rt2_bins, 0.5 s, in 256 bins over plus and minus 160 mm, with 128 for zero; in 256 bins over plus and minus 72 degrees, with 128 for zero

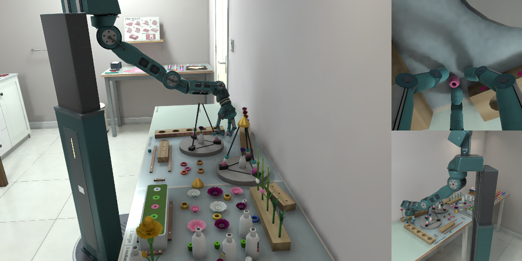R 509 -342 16, -1 0 -100, 19 98 0, 28, tips 0 -22 152, 19 11 152, -20 11 152. Base. Camera -722 -1204 620, 70 62 -36, 65 -76 -3

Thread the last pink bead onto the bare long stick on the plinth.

0 128 128 128 128 128 128 236 128 134 128 120 123 128 133 126 128 128 128 128
